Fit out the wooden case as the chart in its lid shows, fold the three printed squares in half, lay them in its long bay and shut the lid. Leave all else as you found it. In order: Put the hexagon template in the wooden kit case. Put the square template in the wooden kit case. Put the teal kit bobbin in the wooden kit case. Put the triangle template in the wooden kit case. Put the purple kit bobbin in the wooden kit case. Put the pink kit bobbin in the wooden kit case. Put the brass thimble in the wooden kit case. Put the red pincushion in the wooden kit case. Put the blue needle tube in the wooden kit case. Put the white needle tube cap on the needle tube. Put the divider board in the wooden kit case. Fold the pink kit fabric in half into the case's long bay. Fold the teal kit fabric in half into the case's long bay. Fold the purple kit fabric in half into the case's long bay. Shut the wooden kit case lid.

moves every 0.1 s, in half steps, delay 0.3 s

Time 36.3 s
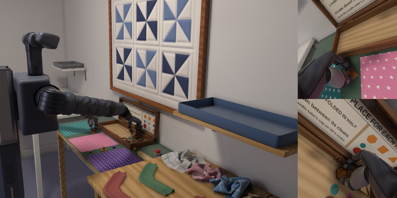C514 R478669704505600503582494556028t515527624i523566625m507574627r490540565l479539560e447603611 L403676731500600500449500414004t516464624i524444625m506446625r490457556l478458551e313606723

hold
hold
hold
R494490489t500499500i500502500m500501500 L500484500500502500500
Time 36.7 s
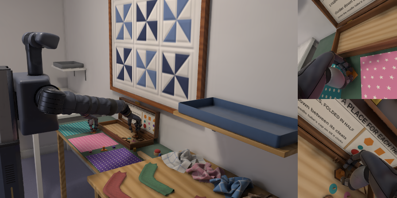C514 R478666704503600502583497556025t515527625i523566625m506567626r490540566l479539560e448601610 L403676731500600500449500414005t516464624i524444625m506446625r490457556l478458551e313606723

R490482478 L500466500500506500500
R495476464 L503448496500510500500
R499478453 L509442494500512500500
R512484447500500500500 L527450487500514500500
R524494448 L543466478500518500500
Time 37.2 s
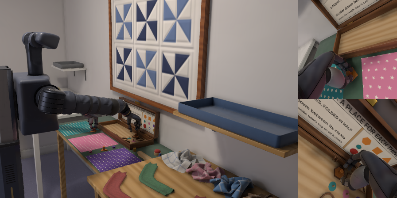C514 R477664702503600502583497556026t515526625i523567625m506567625r490540566l479539560e451600607 L403673732500600500447500415004t516464624i524444625m506446625r490457556l478458551e312604724

R532500449500502500500 L554482472500518500500
R534500450 L559494471500516500500
R534500450500500498500 L559500469500516500500
R534500452 L559500469500516500500
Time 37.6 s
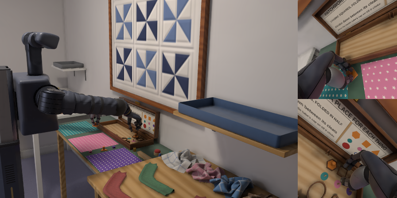C514 R479660691503600502583496556027t515526625i523568625m506568625r490540566l479539560e461598596 L409662728500600500438500422004t516464624i524444625m506446625r490457556l478458551e314602725

R532500451502502498500e522504449 L559500467500516500500
R532500449e520504447 L559502469500516498500
R534500450e518502447 L559502469500516498500
R534500450500500498500e518496450 L559500469500516500500
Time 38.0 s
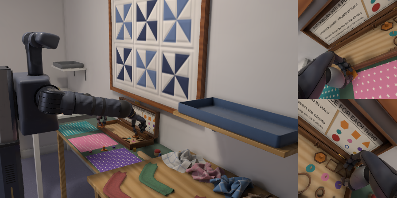C514 R485661681505600503583495556027t515526625i523568625m506568625r490540566l479539560e467597585 L420662723500600500430500429004t516464624i524444625m506446625r490457556l478458551e325609725

R532500449e515496452 L559500469500516500500e556510495
R532500449 L559500469500516500500
R532500449500502500500 L559500469500516498500
R534502450500502498500 L559500469500516498500
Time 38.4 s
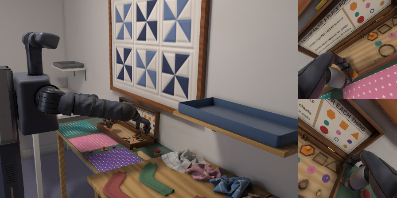C514 R493660669506600504583493555027t515526625i523568625m506568625r490540566l479539560e471597574 L435662715500600500420500439004t516464624i524444625m506446625r490457556l478458551e337614723

R534500452 L559500471500516500500
R534500452502500498500 L559500469500516500500
R534500452502502498500 L559500469500516498500t500490498i498506498m500505498
R537502454 L559498469500516498500
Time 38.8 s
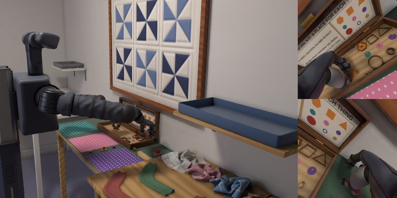C514 R501660658507600504584492554027t515526625i523568625m506568625r490540566l479539560e473597563 L448662708500600500414500450004t516464624i524444625m506446625r490457556l478458551e349616721

R542504461 L557498468500514500500
R549508469500500498500 L559502469500516500500
R553512478503500496500 L560504473500516498500
R556514484 L560506475500516498500e551492477
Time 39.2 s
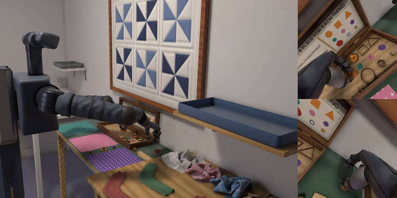C514 R508661647508600505584490553027t515526625i523568625m506568625r490540566l479539560e474596553 L461662701500600500408500461005t516465624i524444625m506446625r490457556l478458551e361618717

R557512489502500498500 L560512483
R554514492 L559522491
R548522493501500496500 L552530494500500500500
R538526495 L543532498
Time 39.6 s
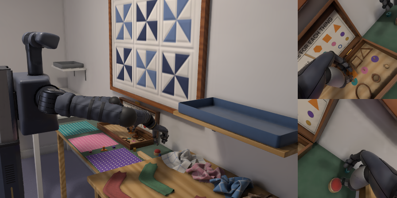C514 R520663642509599506584489553027t515526625i523568625m506568625r490540566l479539560e474596550 L474663694500600500404500472005t516465625i523444625m506445625r490457556l478458551e373617711

R521526498 L524528501
R508520500 L508522502
R500510502 L502514500
hold
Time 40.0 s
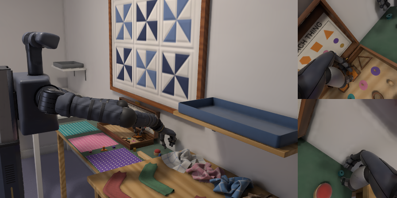C514 R531668640511599507584487553027t515526625i523568625m506568625r490540566l479539560e474598553 L486669693499600500404499473005t516465625i523444625m506445625r490457556l478458551e383618703

R500500500
hold
L498500502
L500500502500498500500
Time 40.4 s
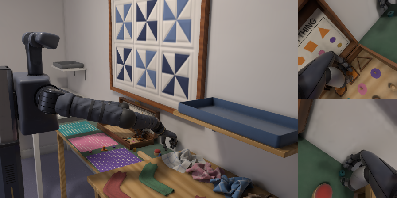C514 R531671640511599507584487553027t515526625i523568625m506568625r490540566l479539560e473600555 L487672693500600500404500473005t516465625i523444625m506445625r490457556l478458551e384619702

L502502502500494500500
L502502502500494500500
L501502504500494500500
hold
hold
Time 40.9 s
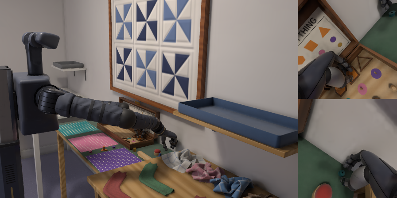C514 R532671640511599507584487553027t515526625i523568625m506568625r490540566l479539560e473600555 L487672693500600500404500471005t516465625i523444625m506445625r490457556l478458551e384619701

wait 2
L498500498
L498502498t500489496m500505498
L500504500
L500506500
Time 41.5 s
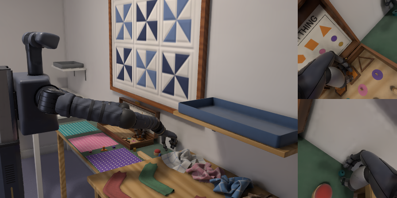C514 R532671640511599507584487553027t515526625i523568625m506568625r490540566l479539560e473600555 L487673694500600500405500469005t516465625i523444625m506445625r490457556l478458551e385619701

L500506500
L500506500
hold
hold
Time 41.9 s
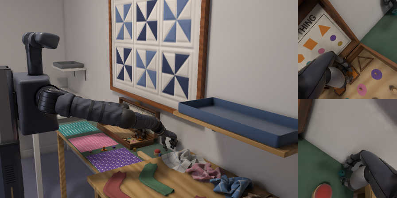C514 R532671640511599507584487553027t515526625i523568625m506568625r490540566l479539560e473600555 L487674693500600500405500469005t516464624i523444625m507445625r490457556l478458551e385619701

Lt500492497i499504498m500503498
Lt500497499i500501499m500501499
Lt500501500i500499500m500499500
Lt500502500i500498500m500497500
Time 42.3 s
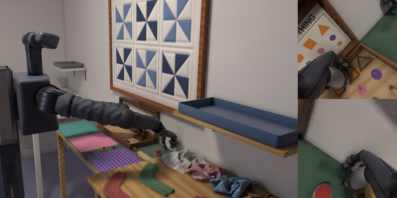C514 R532670640511599507584486553027t515526625i523568625m506568625r490540566l479539560e473600555 L487674693500600500405500469005t516465624i523444625m507446625r490457556l478458551e385620701

Lt500503500i500497500m500496500
Li500497500m500495501
Li500497500
Lt500499500i500497501m500494502
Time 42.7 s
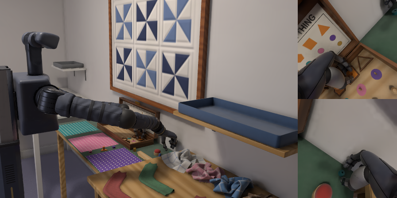C514 R531670640511599507584486553027t515526625i523568625m506568625r490540566l479539560e473600555 L487674693501600500405501469008t516467624i524443625m506446625r490457556l478458551e384620701

Lt500499500
Lm501493502
L502500502m501492501
L502486502i500498500
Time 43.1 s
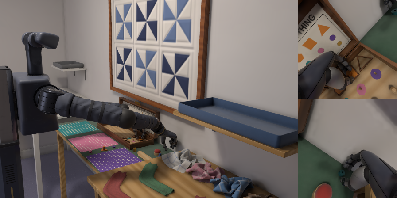C514 R531670640512599507584486553027t515526625i523568625m506568625r490540566l479539560e473600555 L487674693501600500405501469011t516468624i524440625m506445624r490457556l478458551e384620701

L500470500t500503500i500495500m500487501r500501501l500500501
L489454492t499507500i500492500m500483501r500502504l501502503
L477446483i500494500m499488500l501503504
L464452475500504500500m499499500r500501506l500501504e476486528
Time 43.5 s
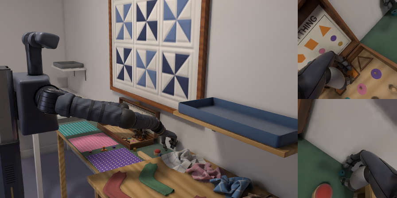C514 R532671640511599507584487553027t515526625i523568625m506568625r490540566l479539560e473600555 L487672693500600500405500469014t516468624i524438625m507440625r490457556l478458551e384619701

L457466469500512500500m500505500l500501503
L452482464500520502500m500505500r500500504
L448494462500526502500l500500502
L447500459500530502500r500500502
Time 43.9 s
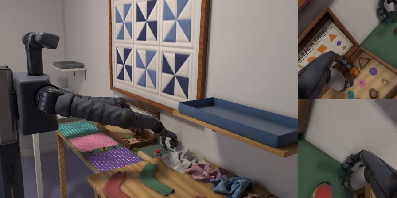C514 R532670640511599507584487553027t515526625i523568625m506568625r490540566l479539560e473600555 L481662689501600500404501471030t515474624i524431625m506428626r490459562l478460556e381617706

L447500459498530502500l501500502
L447500459498528500500r500501501
L446502461500528500500r500501501
L446500461500530502500l500500501
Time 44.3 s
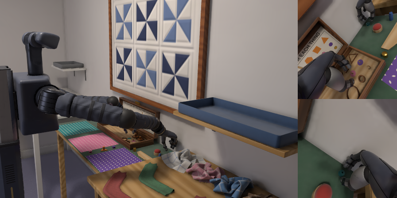C514 R532671640511599507584487553027t515526625i523568625m506568625r490540566l479539560e473600555 L469660681500600501400500491028t515475624i524431625m506431625r490459565l478461558e373617711

L446500461500530502500e470492519
L447500459500528500500e470492517
L449500460498528500500
L447500459498528502500
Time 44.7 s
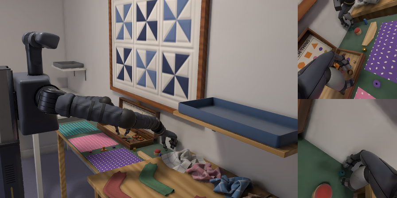C514 R532671640511599507584487553027t515526625i523568625m506568625r490540566l479539560e473600555 L459660673500600500400500510028t515475624i524431625m506431625r490460566l479461559e365618715

L446502461500528502500
L448508462500526500500
L452518464500520500500
L457528467500512502500
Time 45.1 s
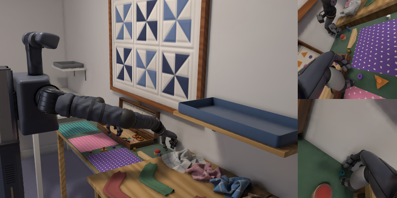C514 R532671640511599507584487553027t515526625i523568625m506568625r490540566l479539560e473600555 L446660663500600500406500533028t515475624i524431625m506431625r490460566l479461560e358617718

L466532473
L475528481
L484520489
L493510495
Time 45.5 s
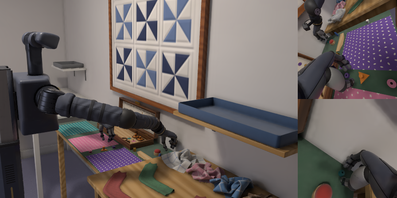C514 R532671640511599507584487553027t515526625i523568625m506568625r490540566l479539560e473600555 L436665656500600500411500545028t515475624i524431625m506431625r490460566l479461560e353618719

hold
hold
R500500500500504500500t500494500i500505500m500506500 L500502500
R500502500500510502500 L500504500
